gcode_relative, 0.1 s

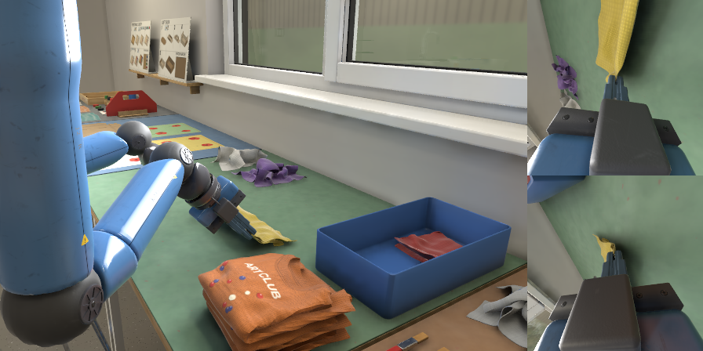R 427 -17 832, 67 0 -75, -75 0 -67, 2. L 427 209 831, 66 0 -75, -75 0 -66, 2. Base. Camera 41 -688 1209, 51 80 -32, 84 -54 0

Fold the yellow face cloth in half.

T1 G91 G1 X-8.1 Y-0.1 Z-5.9 A0.0 B0.0 C0.0 S1.5
T2 G91 G1 X-8.2 Y0.1 Z-6.7 A0.0 B0.0 C0.0 S1.1
